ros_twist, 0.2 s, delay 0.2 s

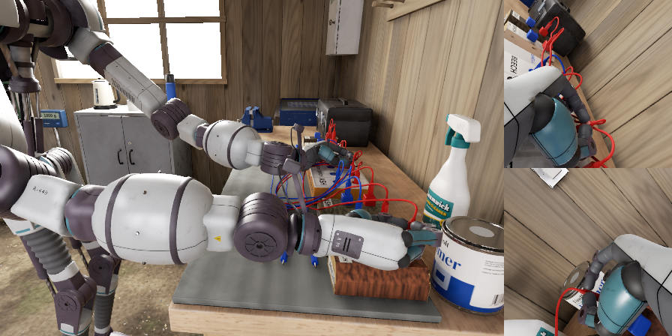R 965 -423 115, 78 60 -18, 61 -79 0, 0, tips 26 46 133, 32 70 136, 9 56 77. L 971 7 96, 97 -14 -21, -14 -99 0, 0, tips 24 -47 133, 27 -71 137, 9 -56 78. Base. Camera 741 -882 377, -9 94 -33, 100 9 0

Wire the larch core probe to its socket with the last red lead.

right_twist: {linear: {x: -0.019, y: -0.001, z: 0.001}, angular: {x: 0.00, y: 0.00, z: 0.00}}
right_gripper: {position: 0.000}
right_thumb: {thumb_x: 0.001, thumb_y: 0.011, thumb_z: -0.010}
right_index: {index_x: -0.001, index_y: -0.010, index_z: -0.010}
right_middle: {middle_x: 0.000, middle_y: 0.000, middle_z: 0.000}
left_twist: {linear: {x: -0.004, y: -0.002, z: 0.002}, angular: {x: 0.00, y: 0.00, z: 0.00}}
left_gripper: {position: 0.000}
left_thumb: {thumb_x: 0.000, thumb_y: 0.000, thumb_z: 0.000}
left_index: {index_x: 0.000, index_y: 0.000, index_z: 0.000}
left_middle: {middle_x: 0.000, middle_y: 0.000, middle_z: 0.000}
cmd_vel: {linear: {x: 0.000, y: 0.000}, angular: {z: 0.00}}
